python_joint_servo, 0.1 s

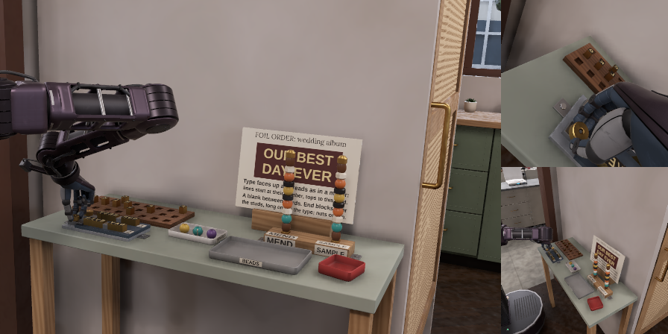R joints 90 26 -120 132 -148 75 -71, 390 -6 31, -2 1 -100, 97 24 -2, 16, tips 11 26 104, 21 54 105, 5 55 105, -8 33 54, -18 33 48. Torso joints 640. Base. Camera -551 -1042 462, 84 49 -21, 51 -86 5
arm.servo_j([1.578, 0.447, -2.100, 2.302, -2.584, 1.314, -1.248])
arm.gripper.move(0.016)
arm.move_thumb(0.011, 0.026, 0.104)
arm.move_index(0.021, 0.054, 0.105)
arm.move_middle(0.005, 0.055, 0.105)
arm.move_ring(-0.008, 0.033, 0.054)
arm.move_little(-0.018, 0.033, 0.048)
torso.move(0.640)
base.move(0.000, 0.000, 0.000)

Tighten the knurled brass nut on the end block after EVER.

arm.servo_j([1.734, 0.159, -2.243, 2.228, -2.312, 1.450, -0.648])
arm.gripper.move(0.000)
arm.move_thumb(0.016, 0.055, 0.090)
arm.move_index(0.017, 0.036, 0.098)
arm.move_middle(0.004, 0.039, 0.098)
arm.move_ring(-0.008, 0.033, 0.052)
arm.move_little(-0.017, 0.033, 0.046)
torso.move(0.642)
